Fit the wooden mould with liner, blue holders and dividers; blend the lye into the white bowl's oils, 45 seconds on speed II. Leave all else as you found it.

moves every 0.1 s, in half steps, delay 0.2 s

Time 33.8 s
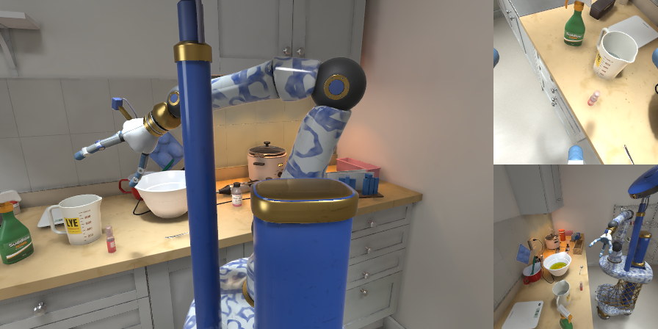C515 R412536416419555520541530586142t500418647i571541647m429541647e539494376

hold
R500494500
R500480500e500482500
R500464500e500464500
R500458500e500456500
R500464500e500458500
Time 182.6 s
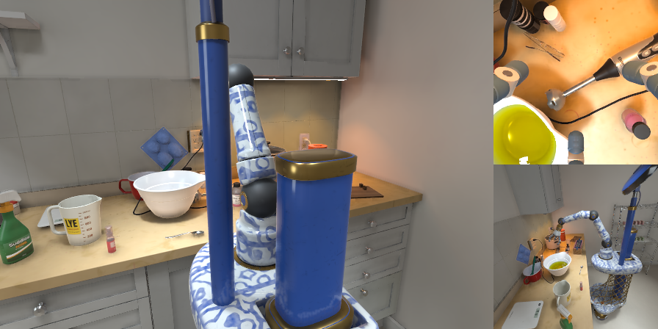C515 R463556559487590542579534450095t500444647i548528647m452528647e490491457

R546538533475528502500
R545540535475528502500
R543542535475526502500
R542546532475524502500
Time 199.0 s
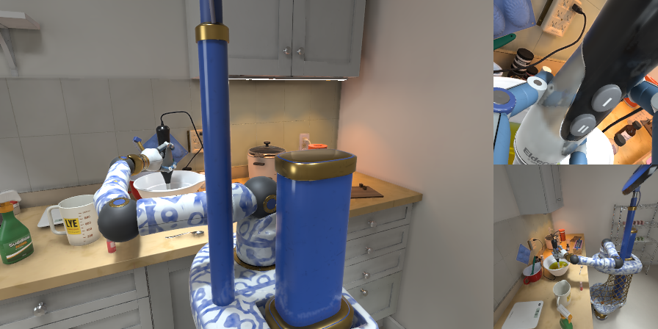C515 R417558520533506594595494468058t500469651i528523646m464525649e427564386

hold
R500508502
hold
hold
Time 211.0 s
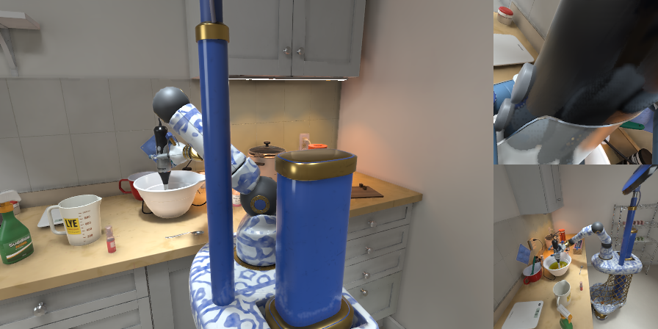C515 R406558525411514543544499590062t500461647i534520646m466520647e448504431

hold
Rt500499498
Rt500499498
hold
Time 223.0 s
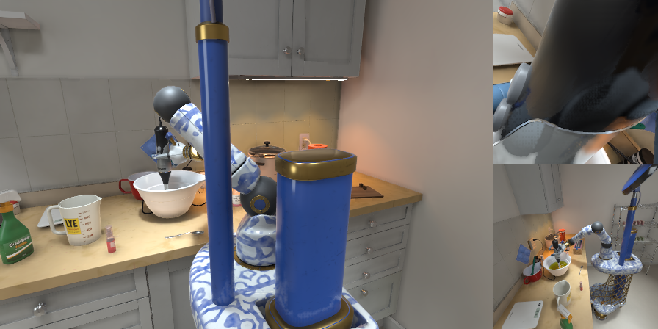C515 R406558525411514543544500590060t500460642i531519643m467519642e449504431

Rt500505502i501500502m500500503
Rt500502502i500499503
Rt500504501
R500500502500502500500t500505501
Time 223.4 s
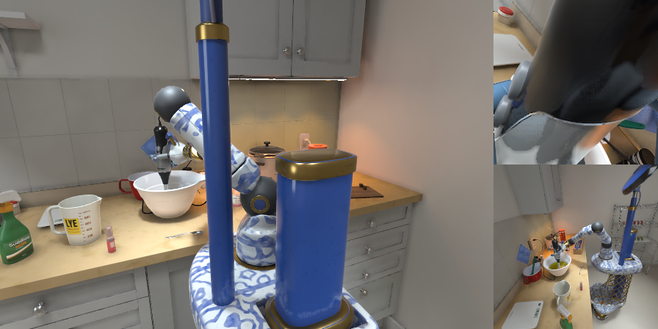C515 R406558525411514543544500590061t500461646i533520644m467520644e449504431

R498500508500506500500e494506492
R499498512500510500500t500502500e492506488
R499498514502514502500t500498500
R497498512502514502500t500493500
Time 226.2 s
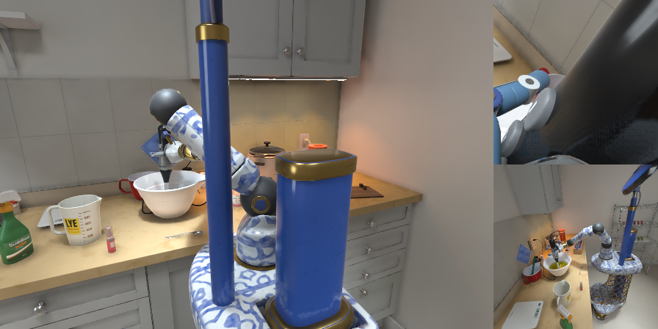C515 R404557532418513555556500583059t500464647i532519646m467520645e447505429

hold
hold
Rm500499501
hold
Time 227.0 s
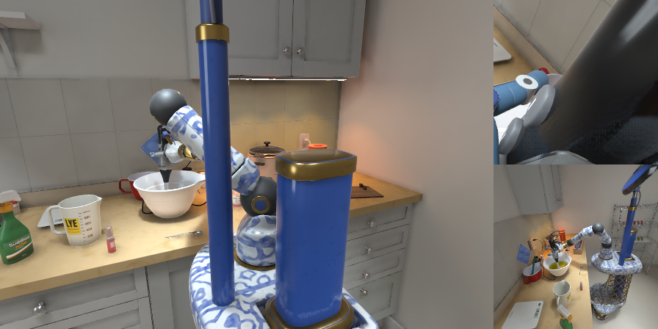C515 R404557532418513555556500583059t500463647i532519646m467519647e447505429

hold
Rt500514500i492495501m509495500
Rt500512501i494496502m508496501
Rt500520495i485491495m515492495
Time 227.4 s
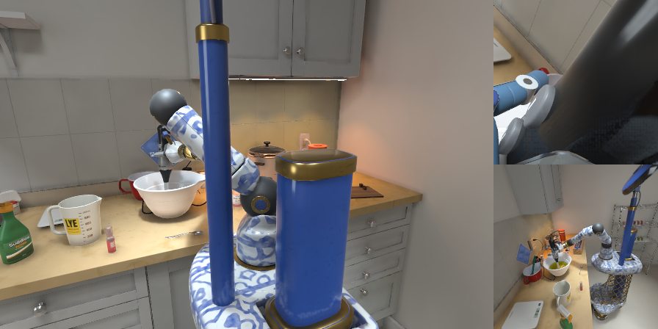C515 R404557532418513555556500583059t500463647i532519646m467519647e447505429

Rt500521493i491494500m515492495
Rt500523490i491494499m515492494
Rt500519492i486492493m514492493
Rt500516493i486491493m513492492
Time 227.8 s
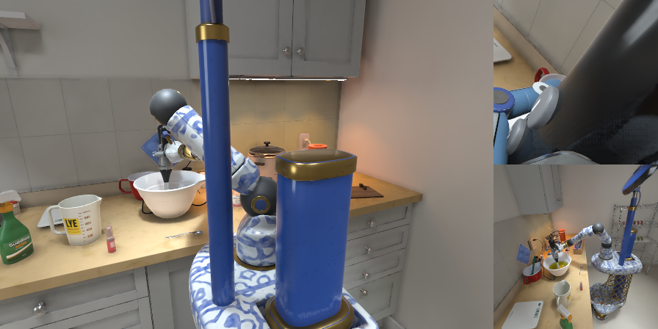C515 R404557532418513555556500583023t500486643i521513646m483510643e447505429

Rt500513496m513492491
Rt500511498m512492490
Rt500511498m511491491
hold
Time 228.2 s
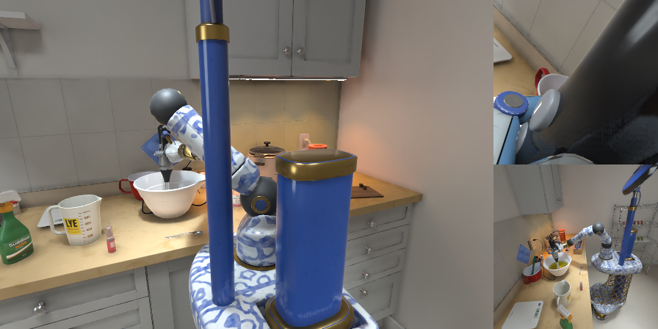C515 R404557532418513555556501583004t500497639i513511642m493506639e447505429

Rt500513495i495493498m508491492
hold
hold
hold
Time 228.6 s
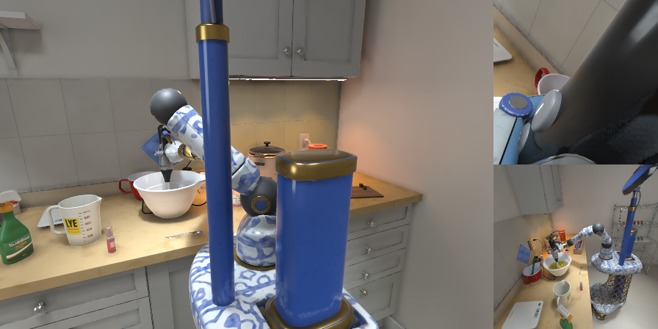C515 R404557532418514555556500583004t500496642i513512642m494506637e447505429

hold
R500496500
R500492500e497500495
R500490502
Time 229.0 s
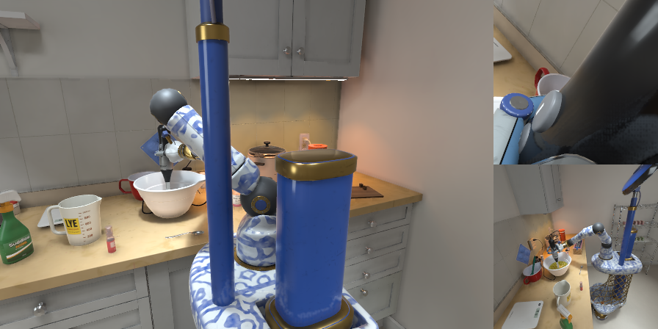C515 R404557532418514555556500583004t500496642i513512642m494507637e447505429

R500488500
R502490500
hold
R502494498498500498500
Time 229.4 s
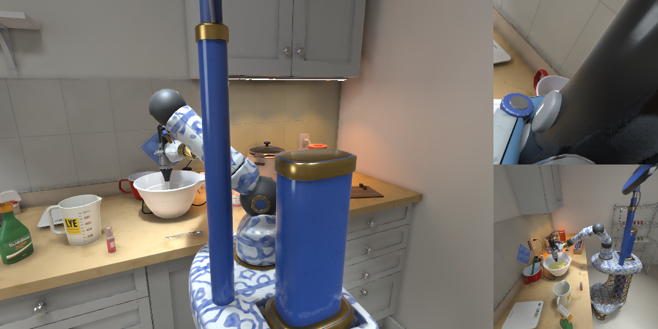C515 R404556532418512555556500583004t500496642i512512642m494507637e447505429

hold
hold
R500498500
R500498500497500497500
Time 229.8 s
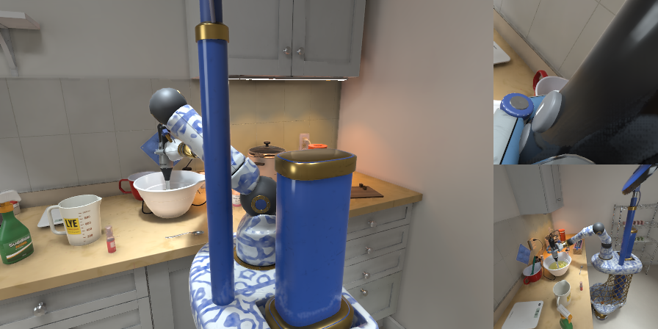C515 R404555532418513555556500583004t500496642i512512642m494507637e447505428

hold
hold
hold
hold
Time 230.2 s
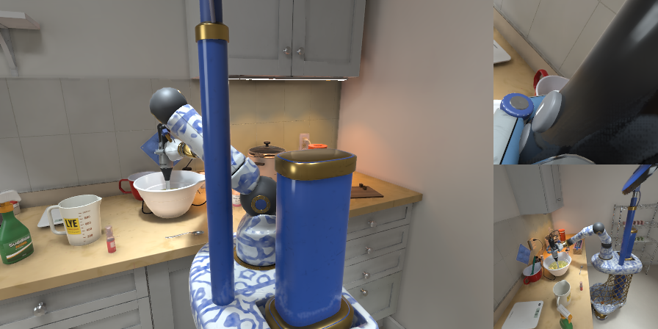C515 R404555533418514555556500583004t500496642i512512642m494507637e447504428

hold
hold
hold
hold
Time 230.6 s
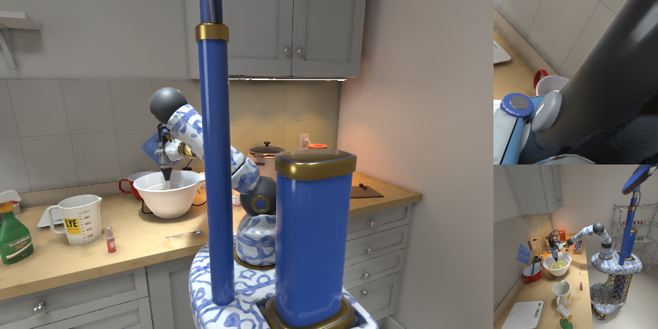C515 R404555533418514555556500583004t500496642i512512642m494507637e447504428

hold
hold
hold
R498496498
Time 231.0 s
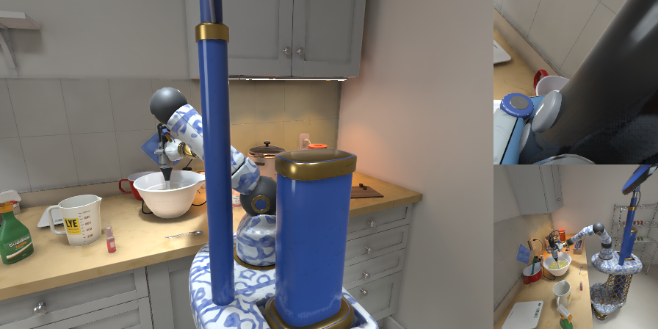C515 R404555533418514555556500583004t500496642i512512642m494507637e447504428

R497496497
R497498495
R497498495
R497496495
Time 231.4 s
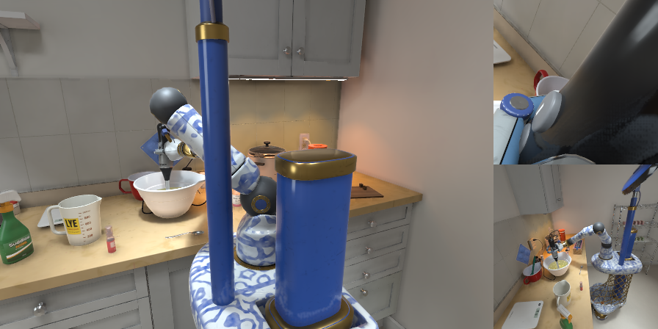C515 R403555532418514555556500583004t500496642i512512642m494507637e447504428

R495496495
R497498493
R497498493
R497498493
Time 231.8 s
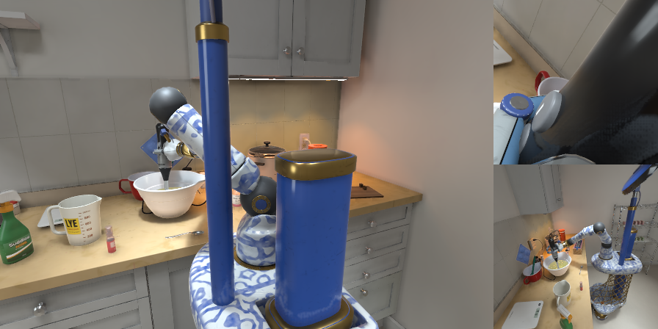C515 R402555531418513555556500583004t500496642i512512642m494507637e447504427

R497498493
R500498492
R500496492
R498496491
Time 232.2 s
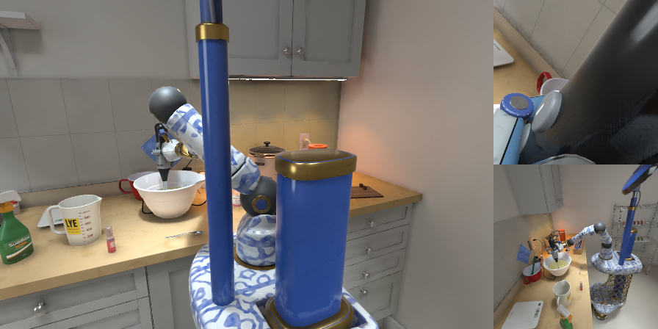C515 R402555530418513555556500583004t500496642i512512642m494507637e447504426

R498498489
R500498490
R502496490e498502489
R505496489e498502489
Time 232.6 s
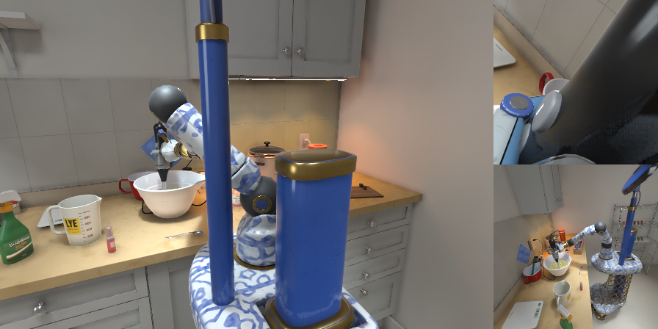C515 R401555528418514555556500583004t500496642i512512642m494507637e448503424

R503498488e504496491
R505498489e508492494
R507498489e508492494
R509496490e509494496
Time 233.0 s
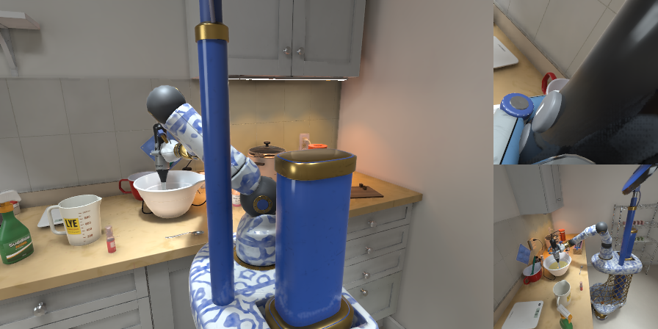C515 R402555526418513555556500583004t500496642i512512642m494507637e448503422

R510496492e509494496
R510496492e511492496
R512498492e509492498
R513498495e506494499
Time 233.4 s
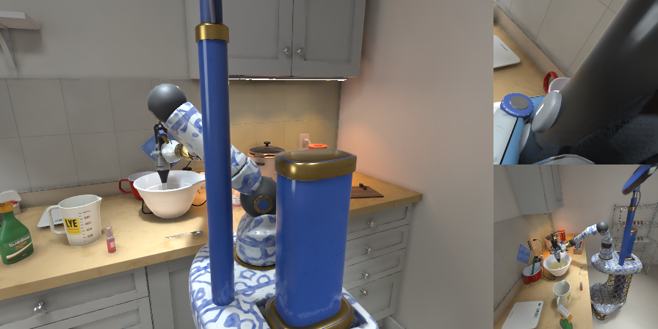C515 R403555524418513555556500583004t500496642i512512642m494507637e449502421

R513498497e508494502
R513498499e510494502
R515498499e507496504
R514498501e507496506
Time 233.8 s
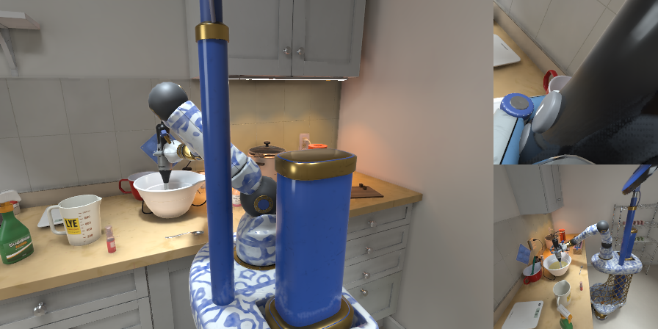C515 R406555523418513555556500583004t500497642i512512642m494507637e450501421

R512498503e506496508
R511498507e506496508
R511498507e504498509
R508498508e504498509
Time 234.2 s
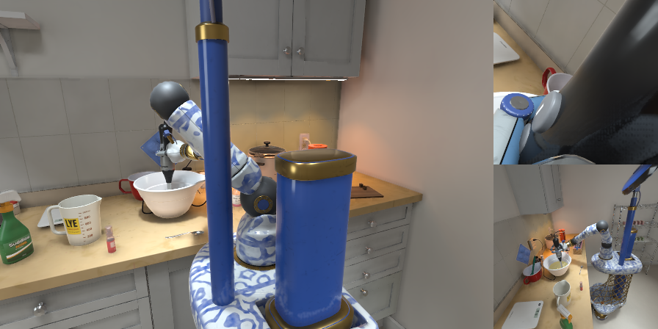C515 R409555524418513555556500583004t500497642i512512642m494507637e450501423

R506498510e504500509
R504498509e502500509
R504496509e503500507
R502496509e501502506
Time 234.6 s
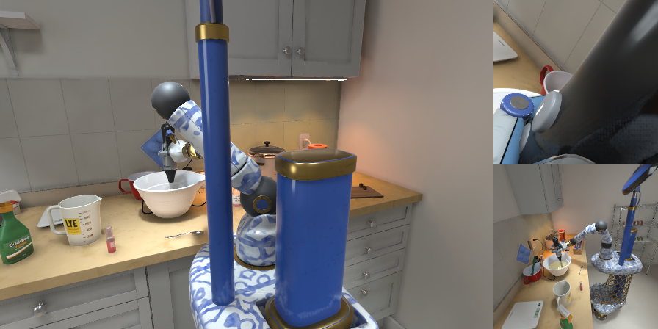C515 R410555526418513555556500583004t500497642i512512642m494507637e450501425

R500498508e501502506
R498498508e501500506
R498496508e501500506
R498496508e501502504
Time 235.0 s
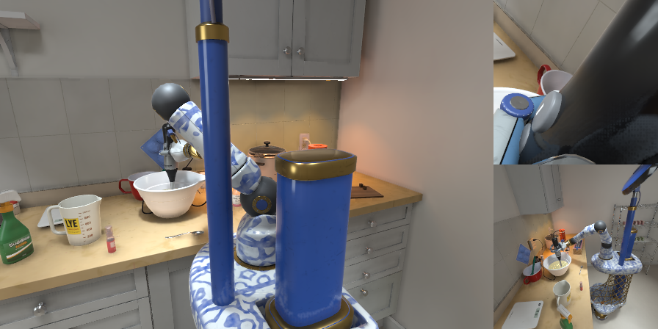C515 R410555528418514555555500583004t500497642i512512642m494507637e449502426

R497496505e501502504
R495496505e500502502
R495496503e500502502
R495498503e502500502
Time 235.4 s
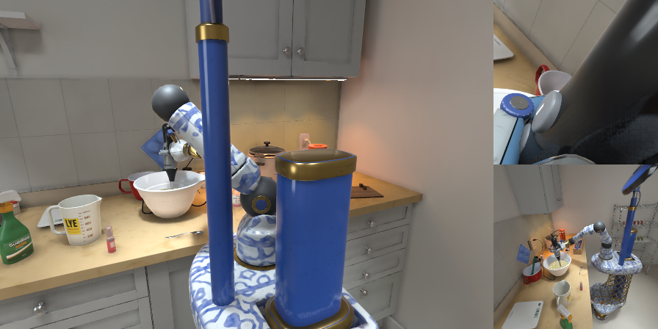C515 R409555530418513555555500583004t500497642i512512642m494507637e449503427

R496498501e502500500
R496498501e502500500
R496498501e502500498
R496496499e502498498
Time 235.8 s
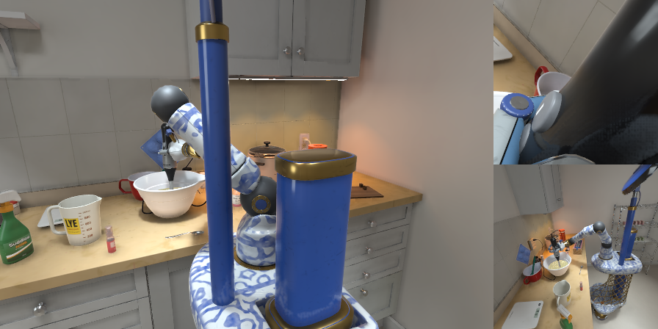C515 R408555531418513555556500583004t500497642i512512642m494507637e448503428

R496496499e500498498
R496496499e500498498
R496498499e502498498
R497498497e502500498
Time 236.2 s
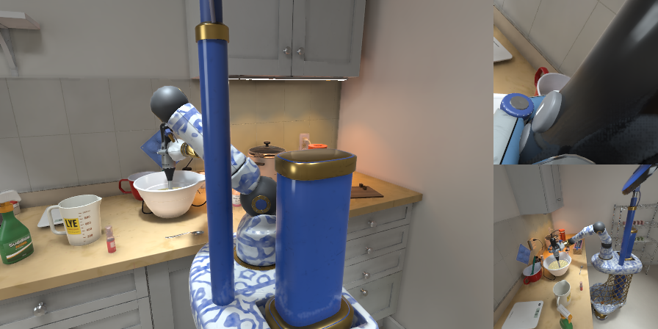C515 R407555531418513555556500583004t500497642i512512642m494507637e448504427

Re504498499
R498496498
R498496498
hold
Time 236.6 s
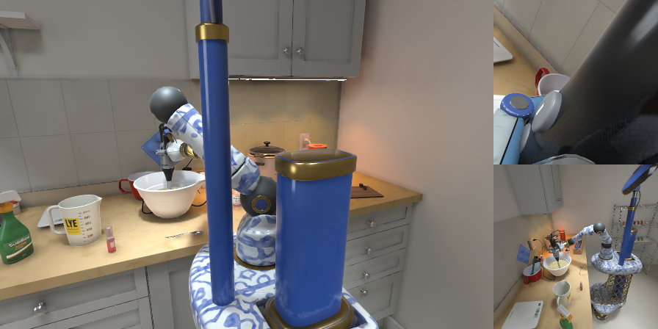C515 R406555531418513555556500583004t500497642i512512642m494507637e448504427

R498498498
R498498500
R498498500
hold
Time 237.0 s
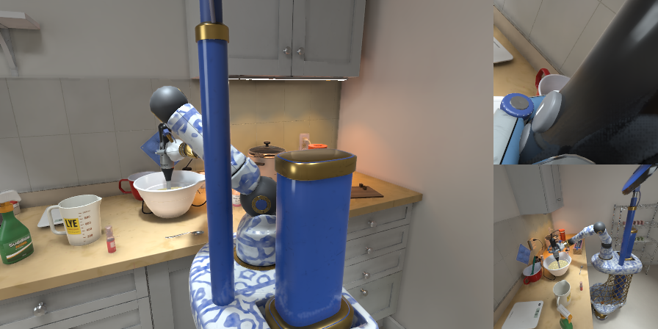C515 R405555530418513555556500583004t500497642i512512642m494507637e448504427

R500496498
hold
hold
hold
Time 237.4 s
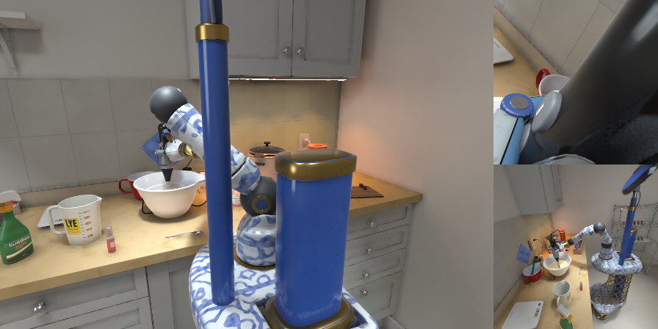C515 R405555530418513555556500583004t500497642i512512642m494507637e448504427

hold
hold
hold
hold
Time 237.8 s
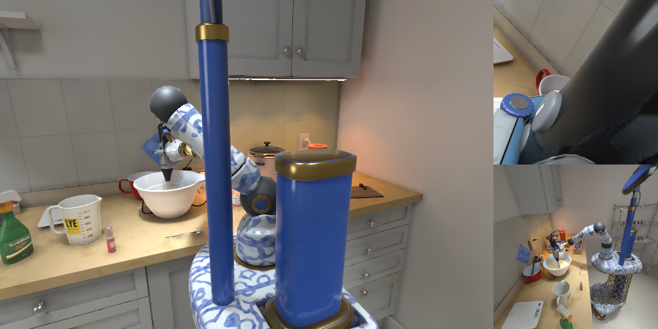C515 R405555530418513555556500583004t500497642i512512642m494507637e448504427

R500498498
R498498498
R498498498
R499498496
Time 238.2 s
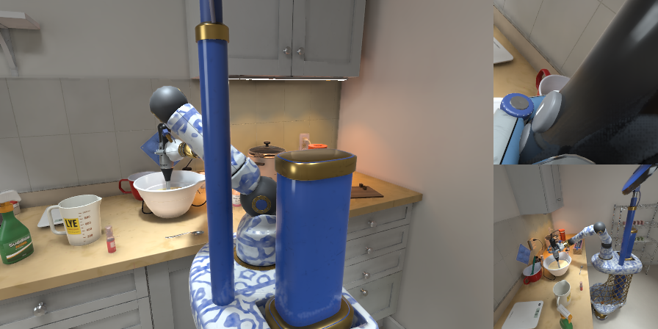C515 R405555530418513555556500583004t500497642i512512642m494507637e448504426

R499498496
R497496495
R497496495
R499496494
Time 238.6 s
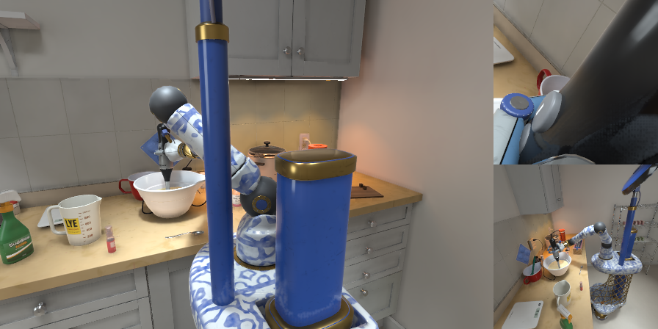C515 R404555530418514555556500583004t500497642i512512642m494507637e448504426

R499498494
R499498494
R499498494
R500496492
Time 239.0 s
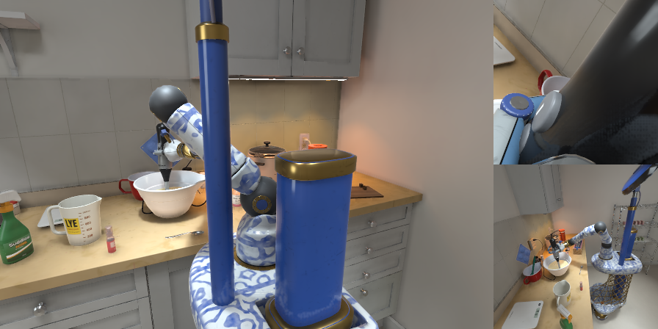C515 R404555529418513555556500583004t500497642i512512642m494507637e448503425

R502496492
R502496492
R504498493
R504498491
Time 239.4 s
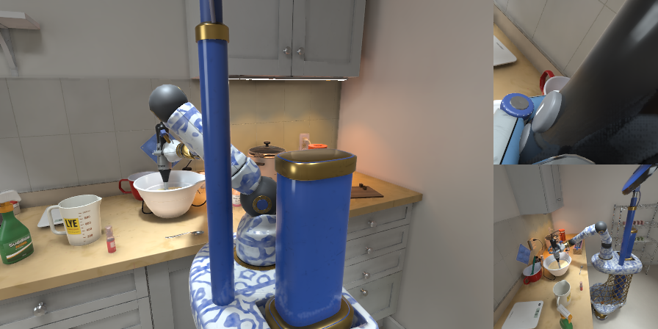C515 R404555527418513555556500583004t500497642i512512642m494507637e449502424

R506498491
R508496494
R508498494
R510498494
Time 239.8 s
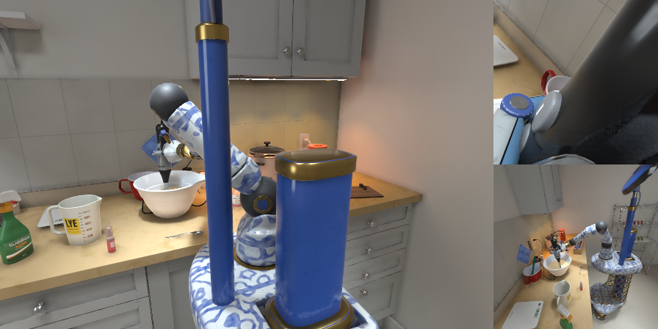C515 R405555526418513555556500583004t500497642i512512642m494507637e449501423

R511498496
R511496498
R510496500
R512496503e498504502
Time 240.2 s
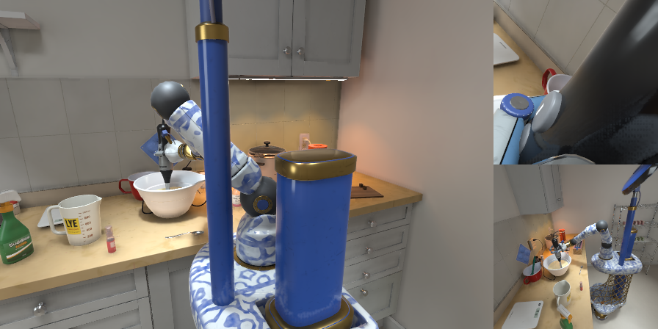C515 R407555525418514555556500583004t500497642i512512642m494507637e450501423

R511498505e495506503
R507498506e501502506
R506498508e505498507
R506498508e502500509
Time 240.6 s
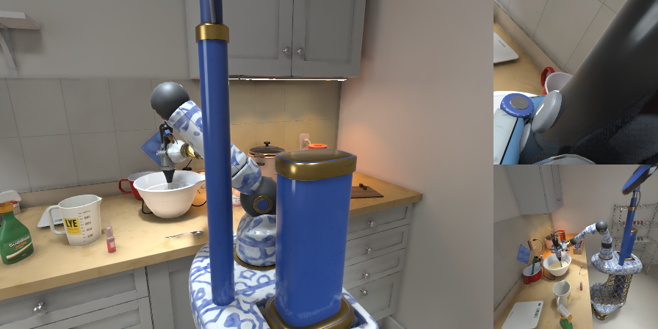C515 R409555525418513555556500583004t500497642i512512642m494507637e450501424

R505498507e500502508
R502498509e500502508
R502496509e503500507
R500496508e501502506
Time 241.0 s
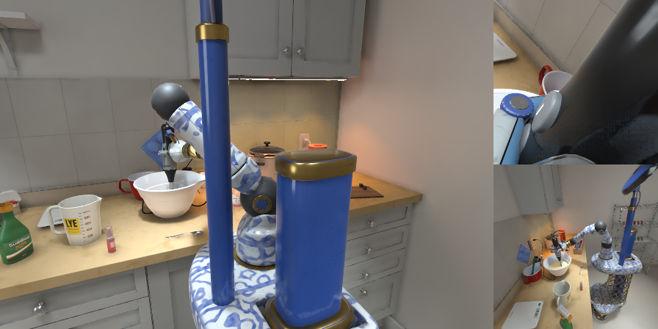C515 R409555527418513555556500583004t500497642i512512642m494507637e449502426

R499496506e501500504
R497498505e501500504
R497498505e501500504
R497498505e502502502
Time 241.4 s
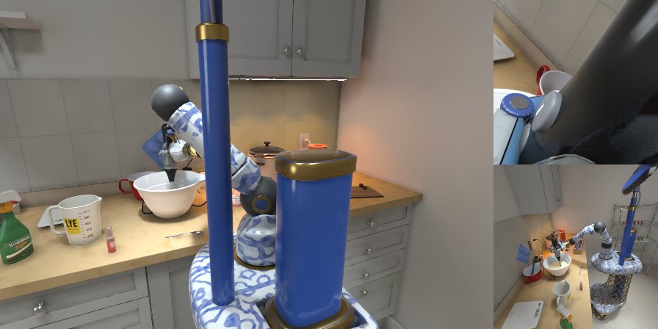C515 R409555529418513555555500583004t500497642i512512642m494507637e449503427

R495496503
R496496501
R496496501
R496498501
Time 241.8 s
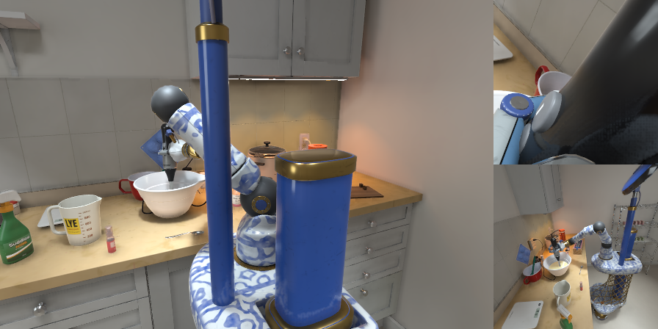C515 R408555530418513555556500583004t500497642i512512642m494507637e448503427

R496498501
R496498499
R496498499
R496496499
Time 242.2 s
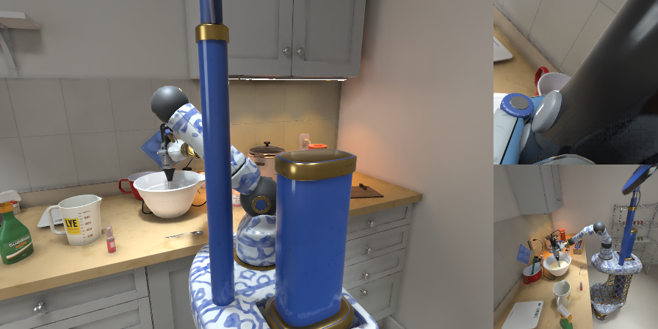C515 R407555531418514555556500583004t500497642i512512642m494507637e448504427

R496496499
hold
R498498498
R498498498
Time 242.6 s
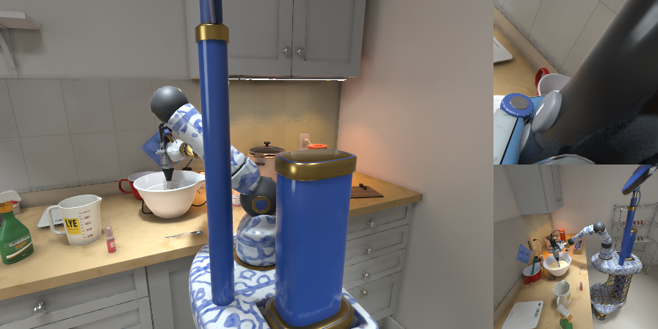C515 R406555531418514555556500583004t500497642i512512642m494507637e448504427

R498498498
hold
hold
hold
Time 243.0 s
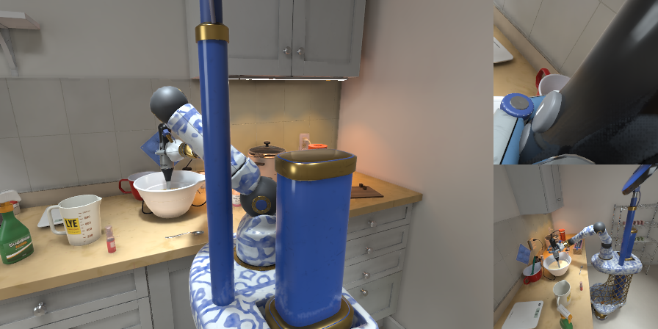C515 R405555530418514555556500583004t500497642i512512642m494507637e448504427

hold
hold
hold
R498496498
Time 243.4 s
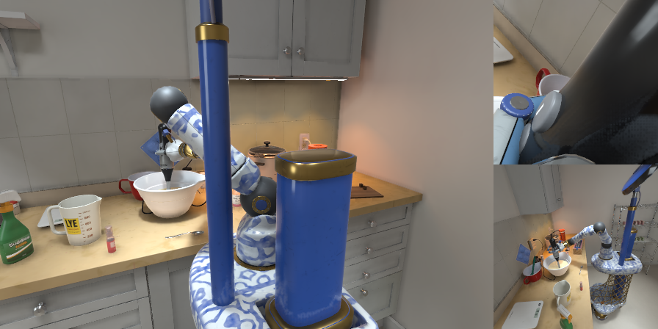C515 R405555530418514555556500583004t500497642i512512642m494507637e448504427

R497494497
hold
R498496498
R499498496
